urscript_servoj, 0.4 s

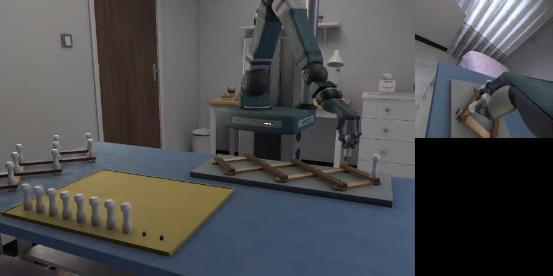R joints -57 16 131 -11 0, 315 423 882, 7 11 -99, 54 83 13, 3, tips 15 37 124, 24 57 125, 7 52 125. Torso joints 549. Base. Camera 1372 641 1127, -81 -54 -22, -56 83 -1
servoj([-0.9969, 0.2729, 2.2853, -0.1925, 0.0010])
rq_move(248)
set_thumb([0.015, 0.037, 0.124])
set_index([0.024, 0.057, 0.125])
set_middle([0.007, 0.052, 0.125])
set_torso([0.549])
set_base([0.000, 0.000, 0.0000])

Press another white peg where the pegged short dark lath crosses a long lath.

servoj([-0.9960, 0.2878, 2.2854, -0.2065, 0.0013])
rq_move(255)
set_thumb([0.015, 0.047, 0.121])
set_index([0.023, 0.050, 0.122])
set_middle([0.006, 0.049, 0.123])
set_base([0.000, 0.000, -0.0003])
